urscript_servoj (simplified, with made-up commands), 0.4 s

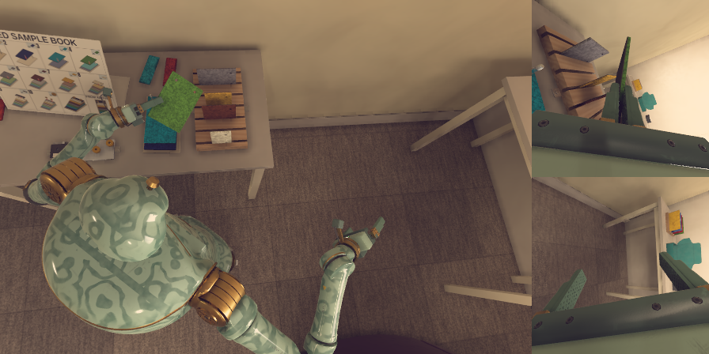R joints -21 70 36 128 -159 71 -54, 478 -488 204, 82 -21 -53, 46 -30 84, 110. L joints -24 34 27 140 -119 32 23, 420 313 185, 92 -38 -5, -19 -57 80, 7. Torso joints 335. Base. Camera 166 -213 1102, 27 8 -96, 59 -80 10
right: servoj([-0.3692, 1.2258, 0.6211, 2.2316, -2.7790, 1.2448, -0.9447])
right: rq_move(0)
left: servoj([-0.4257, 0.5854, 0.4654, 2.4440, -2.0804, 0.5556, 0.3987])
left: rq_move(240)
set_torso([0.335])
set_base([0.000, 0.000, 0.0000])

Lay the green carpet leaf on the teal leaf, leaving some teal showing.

right: servoj([-0.3694, 1.2257, 0.6222, 2.2318, -2.7787, 1.2453, -0.9452])
left: servoj([-0.4900, 0.3753, 0.4765, 2.4261, -2.0486, 0.4569, 0.4697])
left: rq_move(255)
